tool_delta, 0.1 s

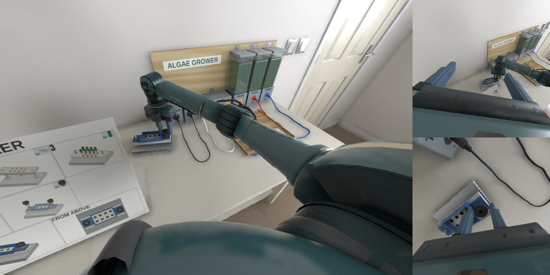R -178 393 460, 1 100 0, 96 -1 -29, 36. L -325 -32 186, 5 35 94, 95 26 -15, 110. Base. Head -26 43. Camera 1328, 0 69 73, 100 0 0

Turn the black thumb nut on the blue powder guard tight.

R500500500500500445500 L500500500 B500500500
